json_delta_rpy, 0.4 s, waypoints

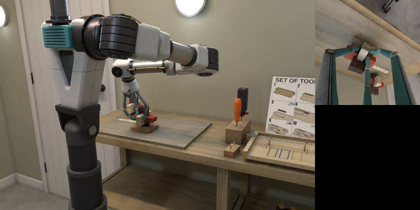R 415 102 92, 29 7 -96, -13 99 3, 32, tips 0 -37 199, 13 8 199, -13 8 200. Base. Camera -573 -801 505, 76 60 -26, 61 -79 -3

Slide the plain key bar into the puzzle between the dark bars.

{"arm": {"position": {"x": -23.7, "y": -1.4, "z": 44.0}, "rotation": {"roll": 0.1, "pitch": 0.1, "yaw": 0.1}, "thumb": {"thumb_x": 0.0, "thumb_y": -0.1, "thumb_z": -0.1}, "index": {"index_x": -0.7, "index_y": -0.3, "index_z": -0.1}, "middle": {"middle_x": -0.1, "middle_y": -0.1, "middle_z": -0.1}}, "base": {"forward": -0.1, "left": 0.0, "turn_left": 0.0}}
